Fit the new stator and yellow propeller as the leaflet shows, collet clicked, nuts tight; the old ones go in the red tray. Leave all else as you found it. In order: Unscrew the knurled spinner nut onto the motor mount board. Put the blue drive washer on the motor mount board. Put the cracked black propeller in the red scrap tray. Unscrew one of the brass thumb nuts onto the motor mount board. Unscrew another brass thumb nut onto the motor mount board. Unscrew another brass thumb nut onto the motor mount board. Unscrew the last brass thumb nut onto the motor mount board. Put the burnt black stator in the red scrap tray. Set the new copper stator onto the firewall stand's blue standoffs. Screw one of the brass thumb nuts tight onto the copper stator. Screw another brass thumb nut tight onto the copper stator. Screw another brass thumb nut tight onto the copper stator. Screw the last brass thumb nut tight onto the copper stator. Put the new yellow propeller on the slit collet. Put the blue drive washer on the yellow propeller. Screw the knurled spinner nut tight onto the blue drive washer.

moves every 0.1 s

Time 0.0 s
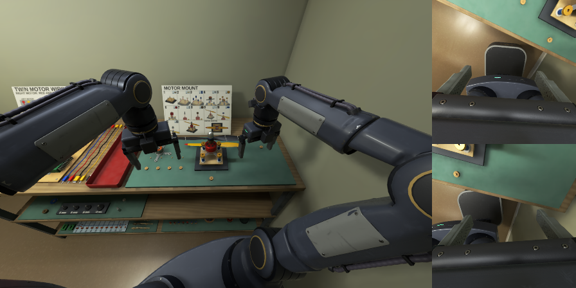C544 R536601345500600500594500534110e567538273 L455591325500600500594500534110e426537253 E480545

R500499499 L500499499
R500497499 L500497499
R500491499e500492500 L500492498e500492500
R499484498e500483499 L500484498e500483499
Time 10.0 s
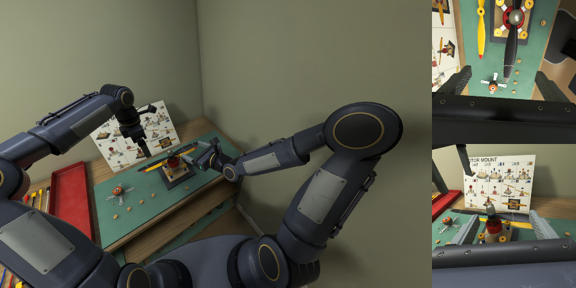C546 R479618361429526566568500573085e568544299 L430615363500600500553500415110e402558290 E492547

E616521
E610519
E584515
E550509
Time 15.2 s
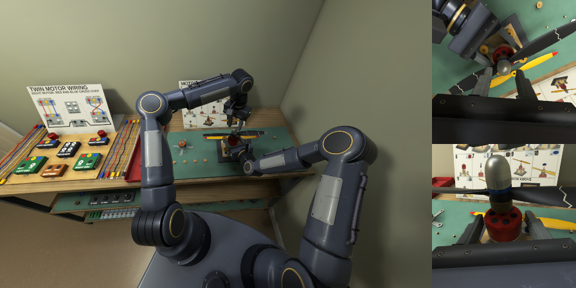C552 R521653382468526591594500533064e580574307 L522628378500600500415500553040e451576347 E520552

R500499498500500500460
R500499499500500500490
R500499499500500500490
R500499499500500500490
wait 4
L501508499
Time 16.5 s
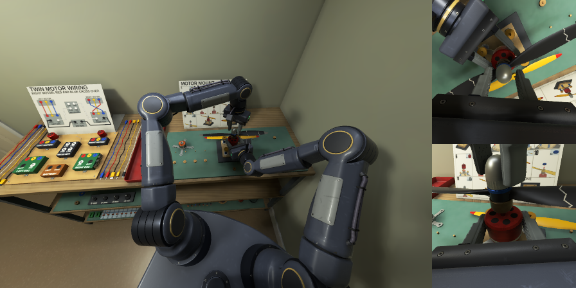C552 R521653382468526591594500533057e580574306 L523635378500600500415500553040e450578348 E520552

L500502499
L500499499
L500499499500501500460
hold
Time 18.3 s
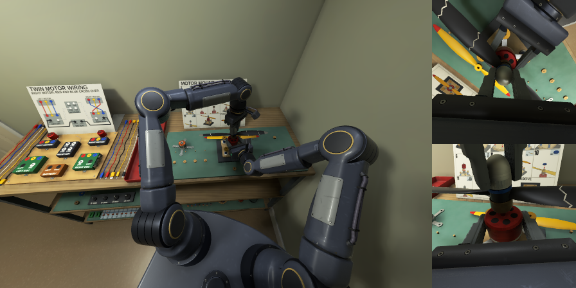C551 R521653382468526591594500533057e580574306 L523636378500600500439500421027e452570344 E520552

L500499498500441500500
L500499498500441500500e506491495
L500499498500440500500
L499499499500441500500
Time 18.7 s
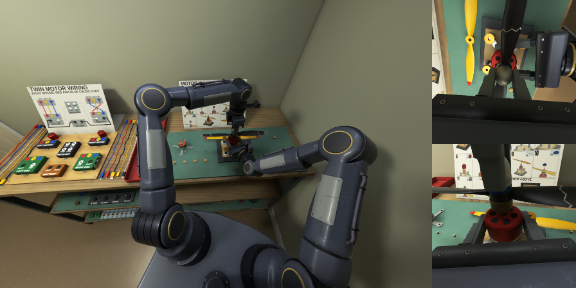C552 R521653382468526591594499533057e580574307 L523636378500600500524500403027e454566341 E520552

L500499498500441500500e507492494
L500499498500443500500
L500499498500442500500
L500499498500440500500
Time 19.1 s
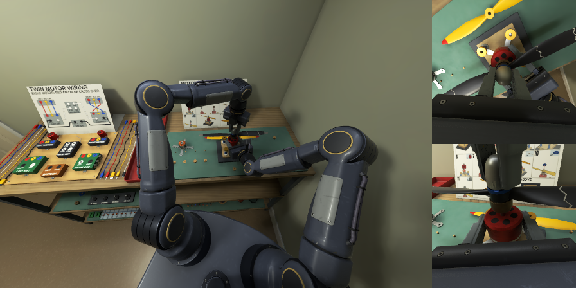C552 R521653382468526591594500533057e580574307 L523636379500600500591500459027e457561337 E520552

L500499498500442500500e508494495
L500499498499442500500
L500499498500442500500
L500499498500441500500
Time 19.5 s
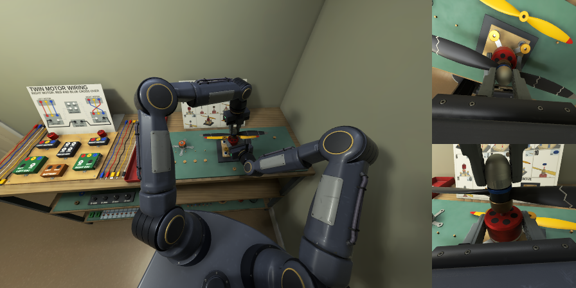C552 R521653382468526591594500533057e580574306 L522636379500600500589500546027e461557334 E520552

L500499498500442500500
L500499498500441500500e509495495
L500499498500442500500
L500499498500446500500
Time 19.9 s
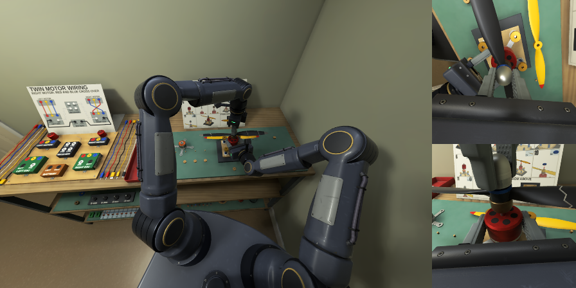C551 R521653382468526591594500533057e580574306 L522636378500600500520500598027e464554330 E520552

L500499498500466500500
L500499498500489500500
hold
hold
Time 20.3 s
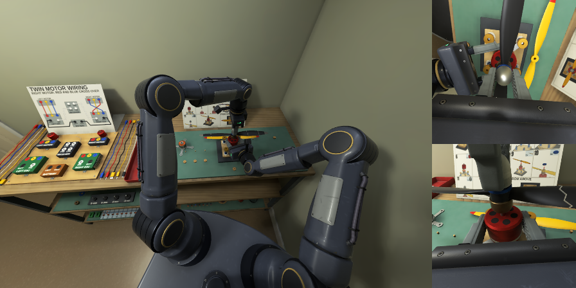C552 R521653382468526591594500533057e580574306 L522636378500600501490499600027e466553329 E520552

L500499499499500500510
hold
L500499498500500500500
hold
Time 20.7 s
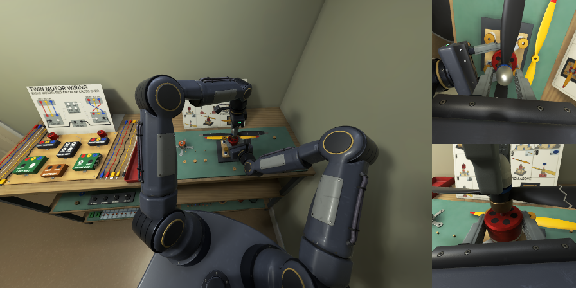C552 R521653382468526591594500533057e580574306 L522636378500600500490500599037e466553329 E520552

hold
L500500500
L500500499500513500500
L500499499500537500500
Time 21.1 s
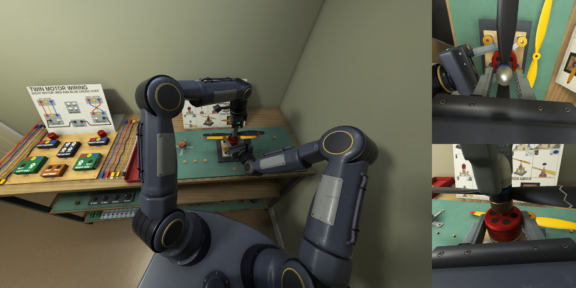C551 R521653382468526591594500533057e580574306 L522636378500600500506500600037e465553329 E520552

L500499499500553500500e491508510
L500500499500558500500
L499500499500558500500
L500499499500559500500
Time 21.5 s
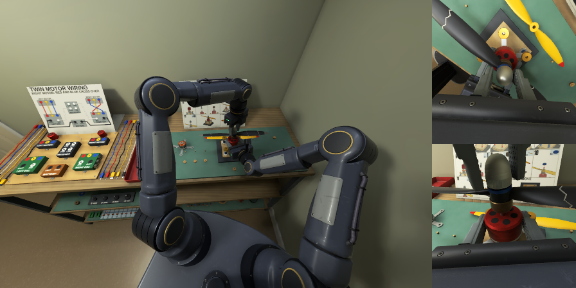C552 R521653382468526591594500533057e580574307 L522636378500600500581500559037e462556333 E520552

L500499499500559500500e492511510
L500499498500558500500
L500499499500558500500
L500499499500559500500e493511509
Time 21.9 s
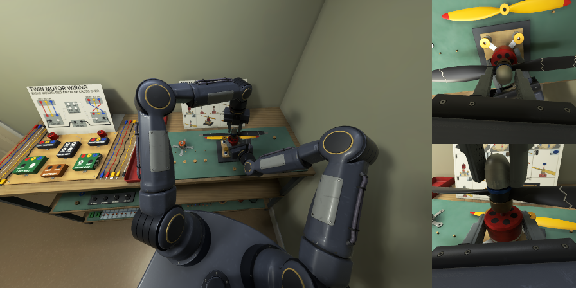C551 R521653382468526591594500533057e580574306 L522636378500600500597500474037e458560336 E520552

L500500499500559500500
L500500499501559500500
L500499499501559500500e494511509
L500499498500560500500
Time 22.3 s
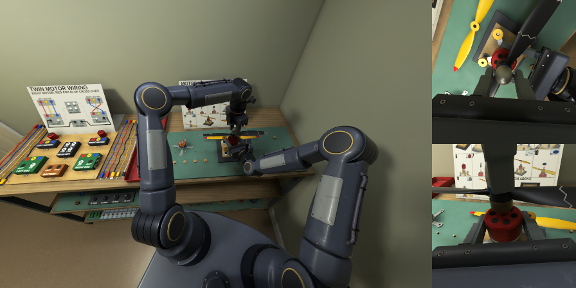C551 R521653382468526591594500533057e580574307 L522636378500600500540500408037e455564340 E520552

L500500499500559500500
L500499499500559500500e496513508
L500499498500558501500
L500500499501559500500
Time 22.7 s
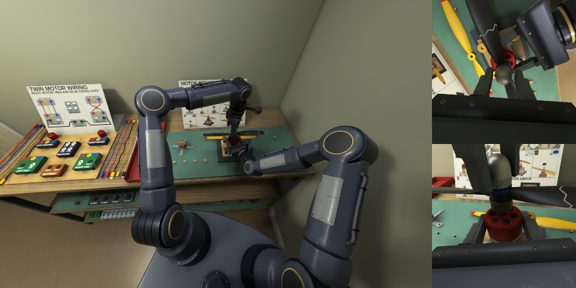C552 R521653382468526591594500533057e580574306 L523635378500600500452500412037e453569343 E520552

L500500499501560500500e496513508
L500499498500558500500
L500499498500558500500
L500499499500559500500e498513508
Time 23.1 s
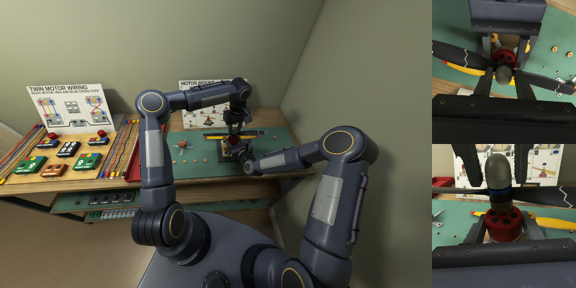C552 R521653382468526591594500533057e580574306 L522636378500600500404500471037e451573346 E520552

L500499499500559500500
L500500499500559500500
L500500499501545500463e499510505
L500499499501522500500
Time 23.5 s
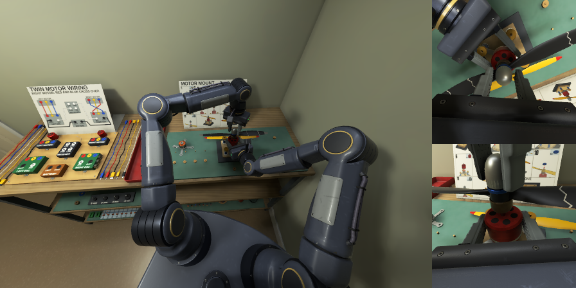C552 R521653382468526591594500533057e580574306 L522636378500600500413500550037e450579348 E520552

hold
L500499498500500500500
hold
hold
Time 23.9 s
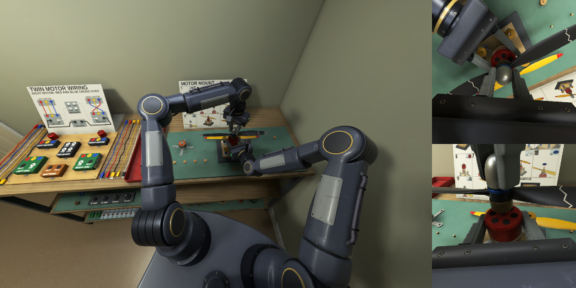C552 R521653382468526591594500533057e580574306 L522636378500600500416500554027e450579348 E520552

L500499498500487500500
L500499498500463500500
L500499499500446500500e504492496
L500499499499441500500
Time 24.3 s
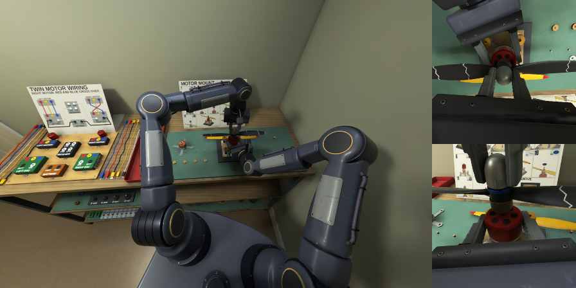C551 R521653382468526591594500533057e580574307 L522636378500600500400500508026e450576347 E520552

L500499499500441500500
L500499499500442500500e504491495
L500500499500443500500
L500499499500441500500
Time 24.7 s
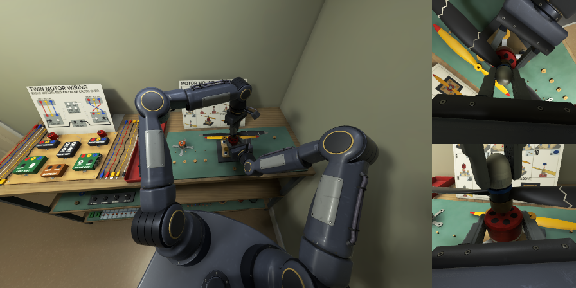C551 R521653382468526591594500533057e580574306 L523635378500600500439500421026e452571344 E520552

L500499499500441500500e505490495
L500499499500441500500
L500499498500441500500
L500499498500441500500e506492494
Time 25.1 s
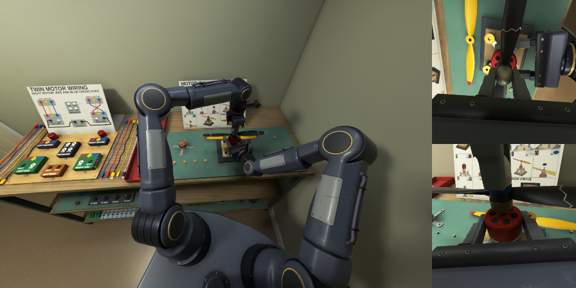C551 R521653382468526591594500533057e580574307 L523636378500600500524500403026e454566341 E520552

L500499498500441500500
L499499498500440500500
L500499498500441500500
L500500498500441500500e508493495
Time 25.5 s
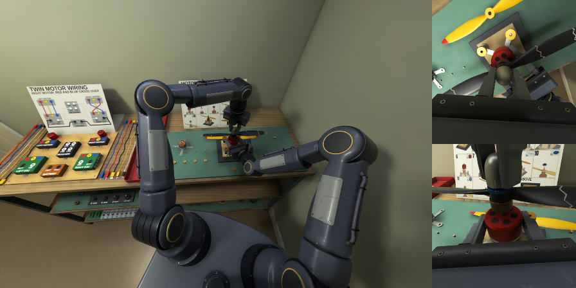C552 R521653382468526591594500533057e580574307 L523635378500600500586500449026e457561337 E520552

L500500498500442500500
L500500498499441500500
L500500498499442500500
L500500498500442500500e508494494
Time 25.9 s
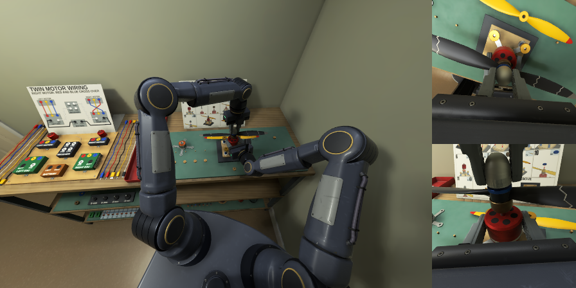C551 R521653382468526591594500533057e580574307 L522636379500600500594500535026e460558334 E520552

L500499498500442500500
L500499498500441500500
L500499498500442500500
L500499498500442500500e509496495
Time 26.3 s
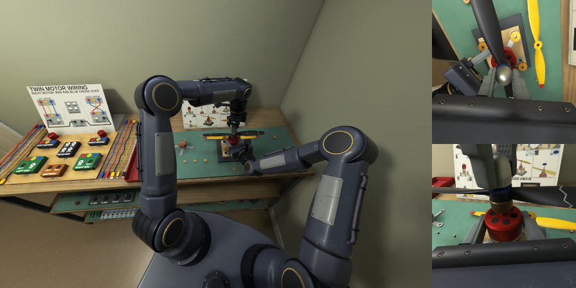C551 R521653382468526591594500533057e580574307 L522635379500600500520500598026e464554331 E520552

L500499498500454500500
L500499498500479500500
L500500499500494500500
hold
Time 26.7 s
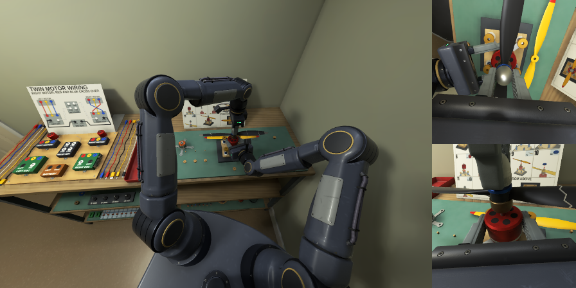C551 R521653382468526591594500533057e580574307 L522635378500600500490500599026e465553329 E520552

hold
L500500498500500500510
hold
hold
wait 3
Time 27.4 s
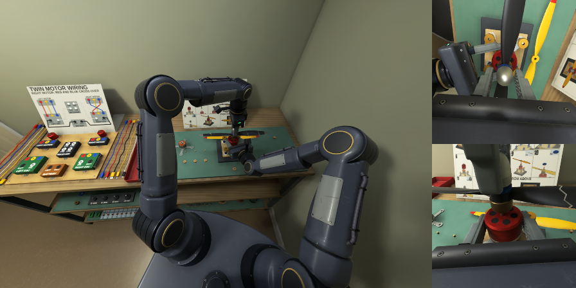C551 R521653382468526591594500533057e580574306 L522635378500600500490500599036e465553329 E520552

L500499500500514500500
L500499500500537500500
L500499499500553500500
L500499499500558500500e491509510
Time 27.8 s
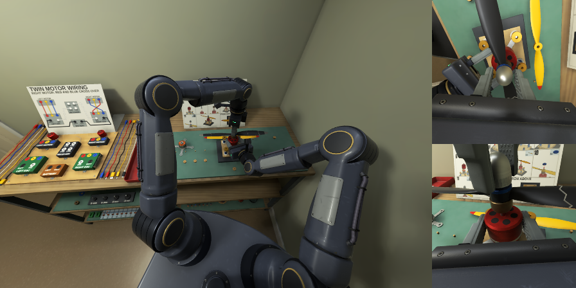C551 R521653382468526591594500533057e580574306 L523635378500600500537500593036e464554331 E520552

L500499499500559500500
L500499499500559500500
L500499498500558500500
L500499498500559500500e492511510
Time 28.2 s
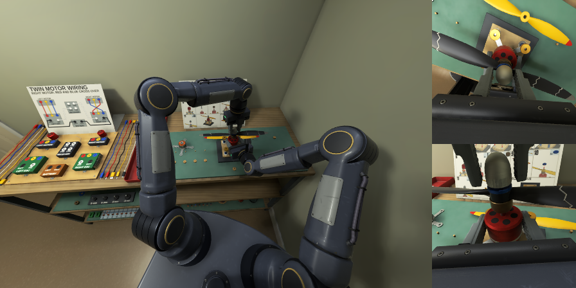C552 R521653382468526591594500533057e580574306 L523635378500600500596500528036e460558334 E520552

L500499499500558500500
L499500499500558500500
L500500499500558500500
L500499499501558500500e494512510
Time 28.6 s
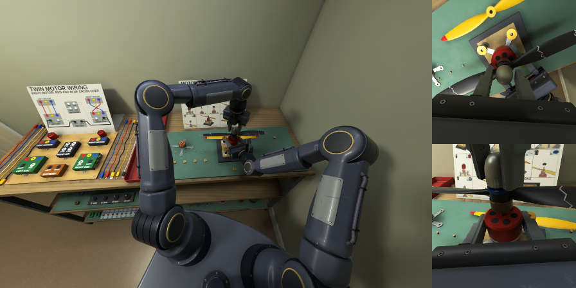C552 R521653382468526591594500533057e580574306 L523635378500600499582500443036e457562338 E520552

L500499499501558500500
L500500499500558500500
L500500498500559501500
L500499499500560500500e495513509
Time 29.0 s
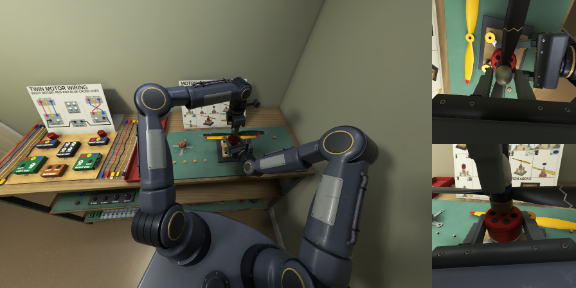C552 R521653382468526591594500533057e580574306 L522635378500600500506500400036e454566341 E520552

L500499499500558500500
L500499499501558500500
L500499498501559500500e497513508
L500500499500559500500
